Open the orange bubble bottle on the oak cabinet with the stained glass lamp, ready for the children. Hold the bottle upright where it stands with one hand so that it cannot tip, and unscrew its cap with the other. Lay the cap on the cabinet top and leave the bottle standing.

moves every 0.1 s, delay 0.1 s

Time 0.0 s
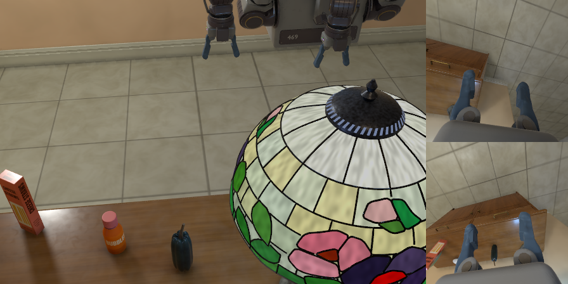C541 R502665525500600500599500511072e541606569 L583678534500600500599500511072e629610573

hold
B502498497
B506492490
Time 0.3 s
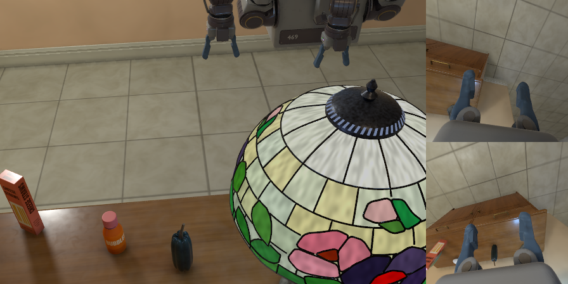C541 R502665525500600500599500511072e541606569 L583678534500600500599500511072e629610573

B513483481
B519473471
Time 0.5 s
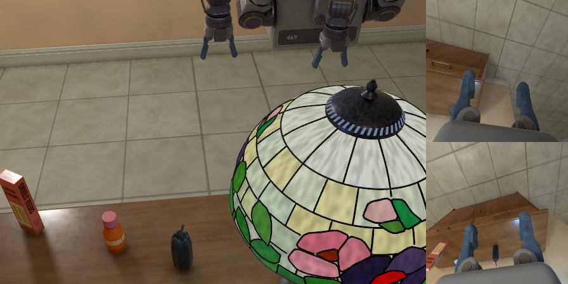C541 R498665525500600500600500509072e537606567 L578678532500600500600500509072e625610569

B525465461
B529458453
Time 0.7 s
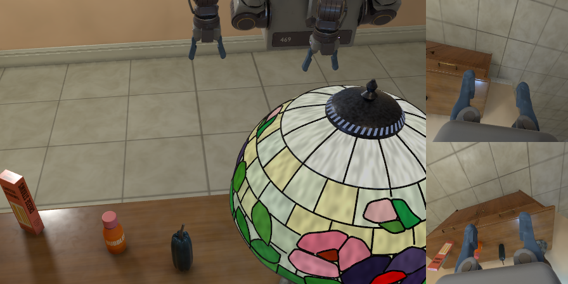C541 R486665523500600500600500503072e529606564 L568678526500600500600500503072e617610561

B533452446
B537447441
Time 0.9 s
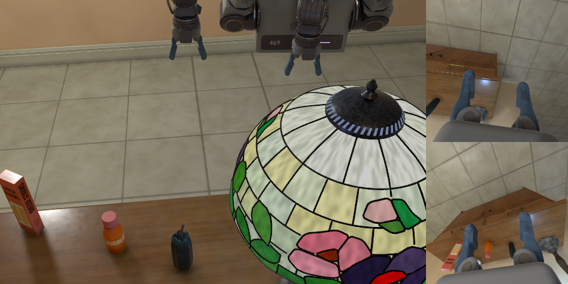C541 R471665523500600500600500496072e516606560 L552678519500600500600500496072e604610551

B539444438
B540442436
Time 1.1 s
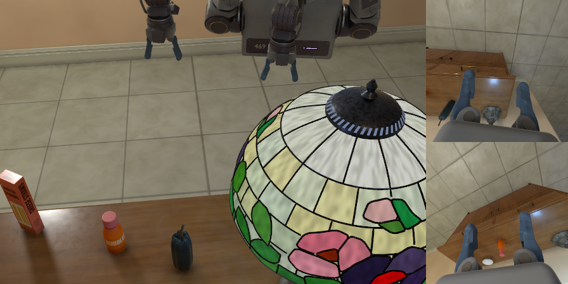C541 R453665524500600500599500487072e501606557 L533678513500600500599500487072e588610540

B539442435
B538443436
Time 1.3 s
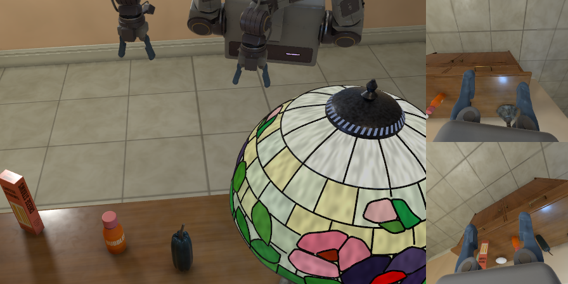C541 R434665526500600500597500477072e485606555 L513678508500600500597500477072e570610530

B537446439
B535450444
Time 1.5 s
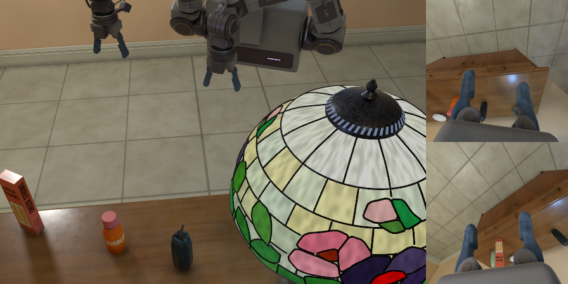C541 R416664531500600500595500469072e470606555 L493678505500600500595500469072e552610522

B531456450
B526462458
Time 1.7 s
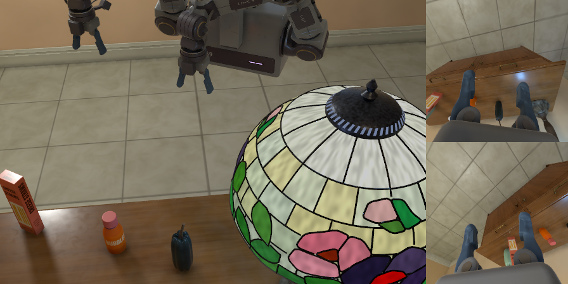C541 R402664536500600500592500462072e457606555 L476677504500600500592500462072e536610516

B521470466
B516478475
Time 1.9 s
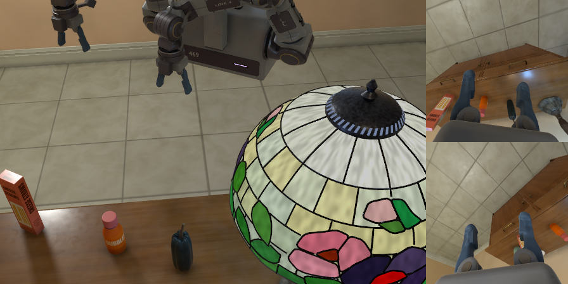C541 R392664540500600500590500457072e449606557 L465677505500600500590500457072e525610514

B510487485
hold
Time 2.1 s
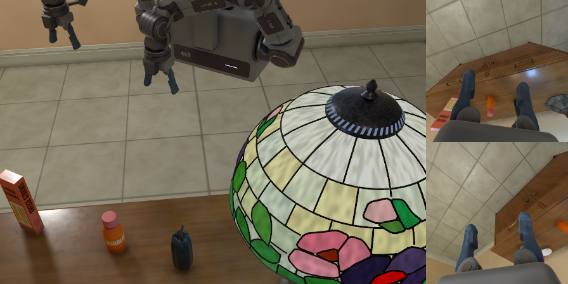C541 R387664542500600500589500454072e444606557 L459677505500600500589500455072e520610512

hold
hold
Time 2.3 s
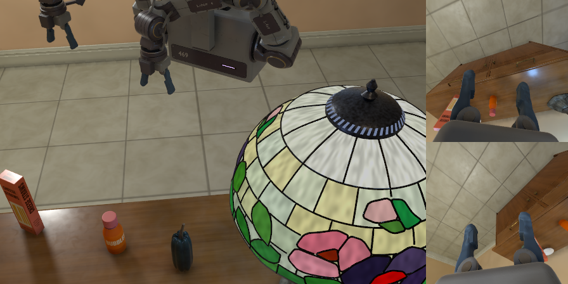C541 R387665542500600500589500454072e444606557 L459678505500600500589500455072e520610512

hold
hold
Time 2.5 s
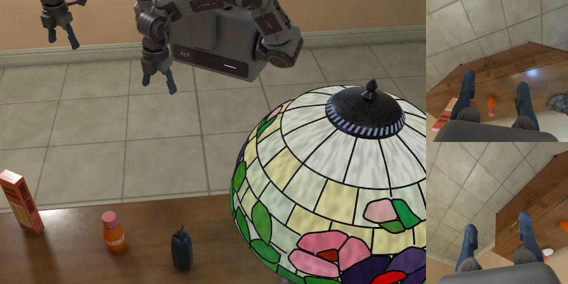C541 R388665542500600500589500454072e444606557 L460678505500600500589500455072e520610512

hold
hold
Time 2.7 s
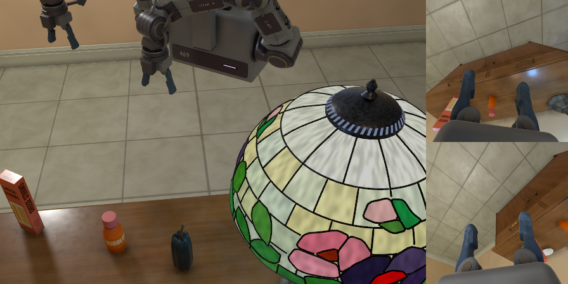C541 R388665542500600500589500454072e444606557 L460678505500600500589500455072e520610512

R500501500 L500501500
R500505500e500506500 L500505500e500506500
R500513500e500514500 L500513500e500514500
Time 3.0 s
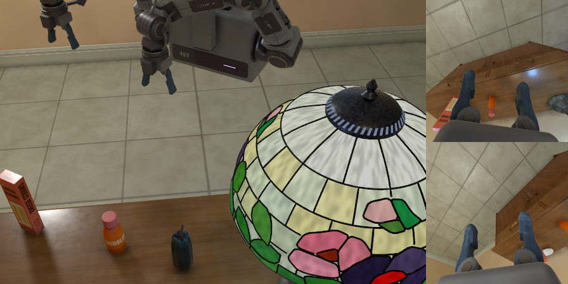C541 R387665542500600500589500454072e444606557 L460678505500600500589500455072e520610512

R500523500e500522500 L500523500e500522500
R500530500e501527497 L500530500e499527498
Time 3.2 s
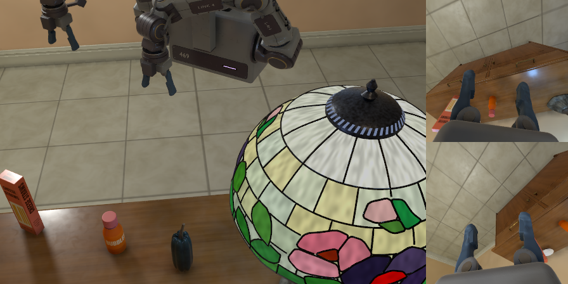C541 R387667542500600500589500454072e444610557 L459680505500600500589500455072e520614512

R500533500e501528496 L500533500e499528497
R500530500e501527497 L500529500e500527498
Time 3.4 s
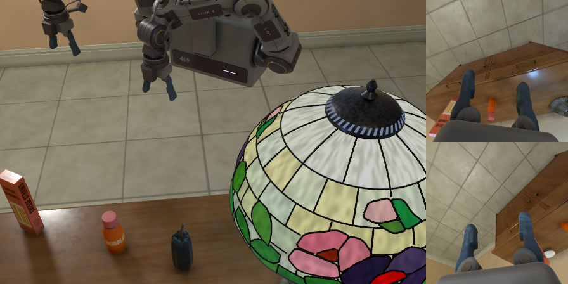C541 R387673542500600500589500454072e444615556 L460686505500600500589500455072e520619511

R500526500e500526500 L500526500e500525500
R500525500e500526500 L500525500e500526500
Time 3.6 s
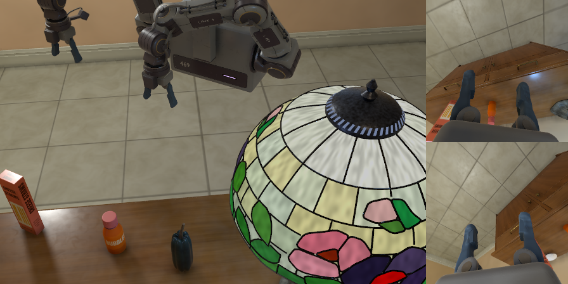C541 R387678542500600500589500454072e444619556 L460691505500600500589500455072e520623511

R500525500e500526501 L500526500e500526500
R500525500e500526501 L500525500e500526500
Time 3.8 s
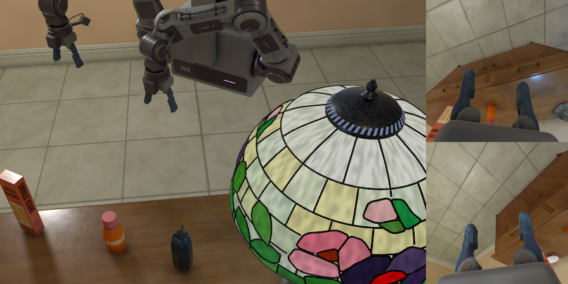C541 R387682542500600500589500454072e444624556 L460695505500600500589500455072e520628511

R500521500e499524504 L500521500e501524503
R500513500e499518505 L500513500e501518503
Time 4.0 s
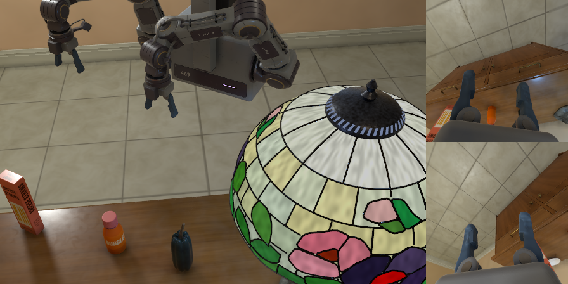C541 R387687542500600500589500454072e444628556 L460700505500600500589500455072e520632511

hold
hold
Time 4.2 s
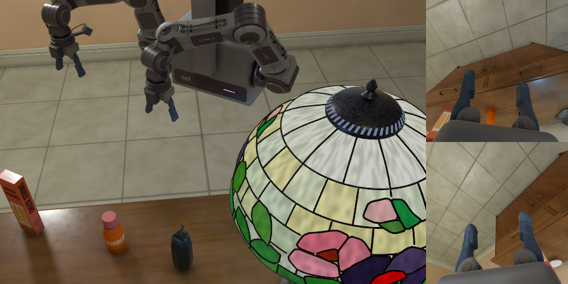C541 R387689542500600500589500454072e444630557 L460702505500600500589500455072e520634512

hold
R500501500
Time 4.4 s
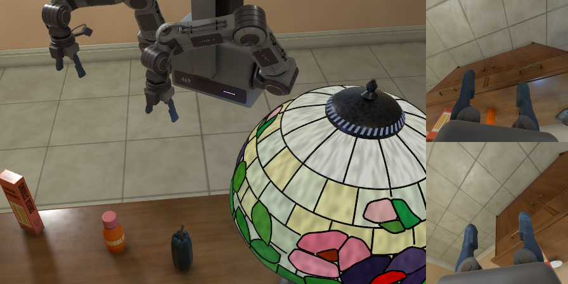C541 R387689542500600500589500454072e444630558 L459702505500600500589500455072e520634512

hold
hold
R503503495500502498500 L500500497501498501500
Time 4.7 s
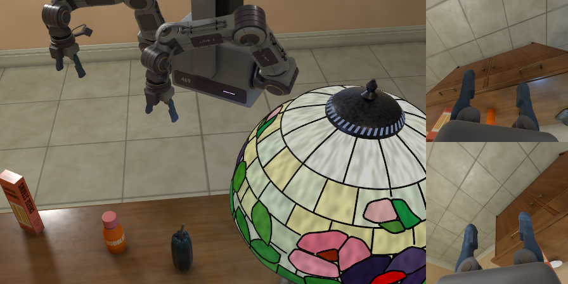C541 R387689542500600500589500454072e444630557 L460702505500600500589500455072e520634512

R507506487500504496500 L499500494503495502500
R513511476499508492500 L498500489505491504500
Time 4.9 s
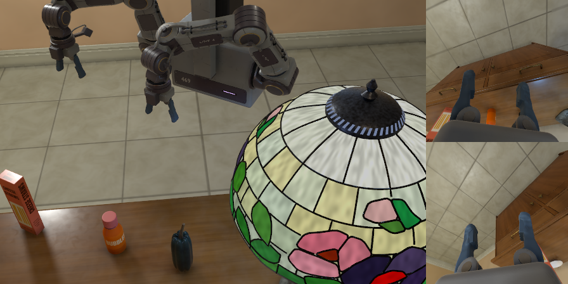C541 R388690541502600500588499453072e444630557 L459702504499600501590501456072e520635511

R517515468498511489500 L496500484507488505500
R520518462498513487500 L495499480508485506500
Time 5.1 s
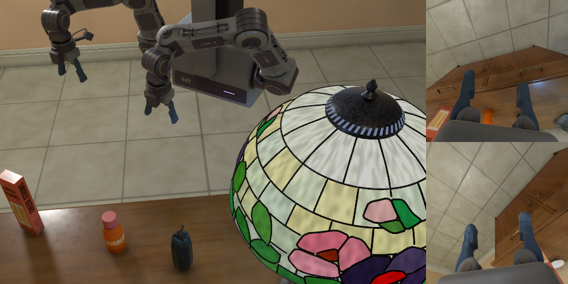C541 R390691537506600500586495449072e443630558 L459702503497600504592504461072e521635510

R521519459498515485500 L494499477509483507500
R522519458498516484500 L495498476510481507500
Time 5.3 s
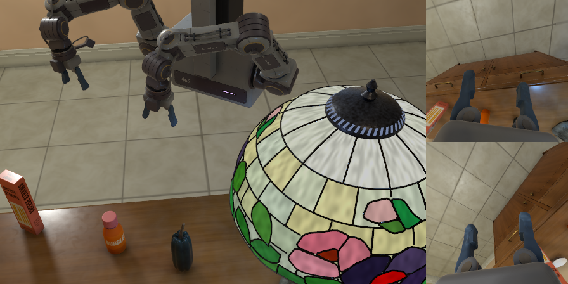C541 R395695529515599498580486441072e437631559 L458702498492599509595511472072e523637504

R521519458498517483500 L494498475510481508500
R520518460497518483500 L494499475510481508500
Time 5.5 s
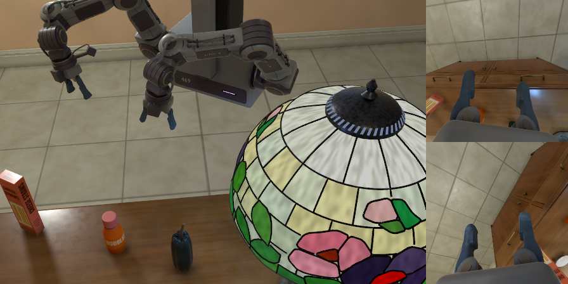C541 R398699522525597495572478434072e431632559 L457701494486598514597516484072e525639500

R518517462497518482500 L494499474510481508500
R517515464497518482500 L494499474510481508500
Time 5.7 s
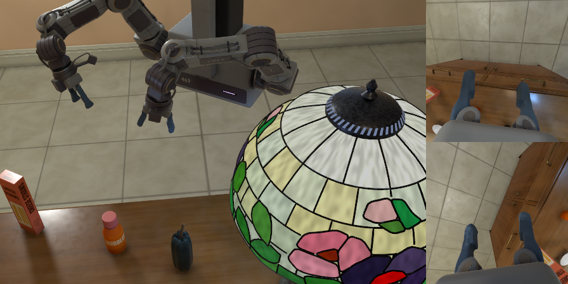C541 R402702515533594491562471427072e425634559 L456701490479596518598522496072e527642496

R516514465497517482500 L494498473510481508500
R514513466497517483500 L494498473510481508500
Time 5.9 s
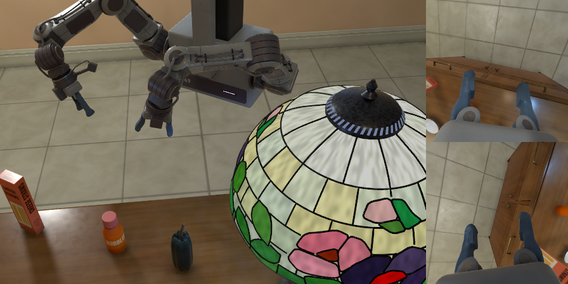C541 R405704509542590486550464421072e419637559 L455701485473594521596526509072e529644492

R513512468498517483500 L494498473510480508500
R512511470498518483500 L494499473510480508500
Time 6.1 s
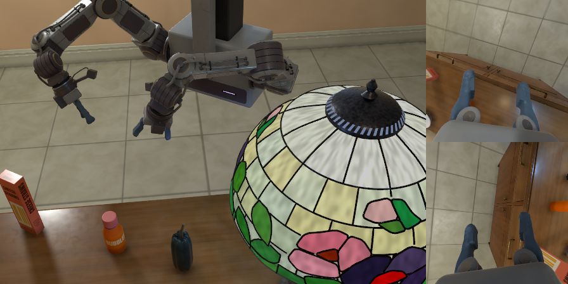C541 R407706503549585480539459418072e415640559 L454700480466591523593530522072e531647489

R511510471498518483500 L494499473510481508500
R510509472497518483500 L494499473510481508500
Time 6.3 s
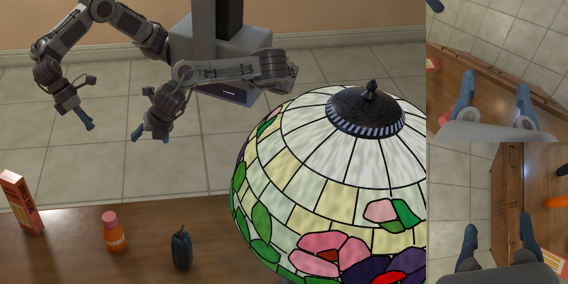C541 R409708498555580474525455414072e411643559 L453700476459588524588532534072e532650486

R510508472497517483500 L494499473510481508500
R509508473497517483500 L494499473510481508500
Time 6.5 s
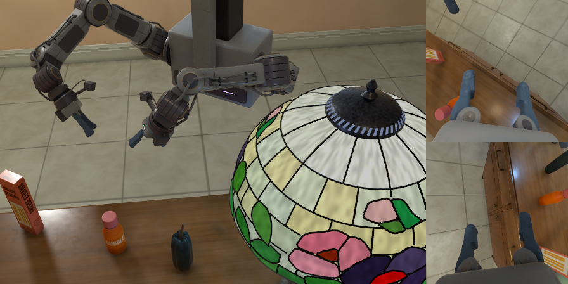C541 R411709493560573467512452413072e408646558 L452700471452584524582534546072e534653483

R508507474498517483500 L493499473510481508500
R508507475498518483500 L494499473510481508500
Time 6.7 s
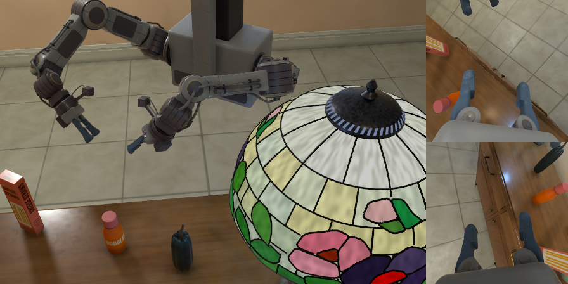C541 R412711489563567461499450413072e405649558 L451700466445580524575534557072e536656481

R508506475498518483500 L494499473510481508500
R507506476498518483500 L494499473510481508500
